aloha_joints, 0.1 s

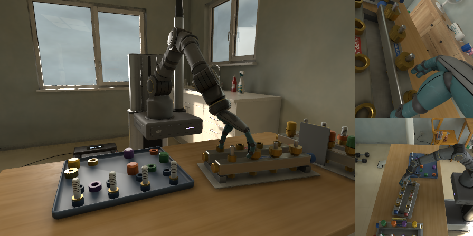R joints -13 37 -19 90 52 34 -67, 590 51 90, -5 -3 -100, 88 48 -5, 74, tips 13 -4 105, 20 81 106, 5 83 106. Torso joints 573. Base. Camera 1050 -328 307, -90 39 -21, 39 92 0
[-0.232, 0.649, -0.328, 1.568, 0.914, 0.590, -1.171, 0.91, 0.013, -0.004, 0.105, 0.020, 0.081, 0.106, 0.005, 0.083, 0.106, 0.573, 0.000, 0.000, 0.000]

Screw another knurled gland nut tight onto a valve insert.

[-0.281, 0.713, -0.342, 1.468, 0.884, 0.599, -1.074, 0.91, 0.013, -0.004, 0.105, 0.020, 0.082, 0.106, 0.005, 0.084, 0.106, 0.573, 0.000, 0.000, 0.000]
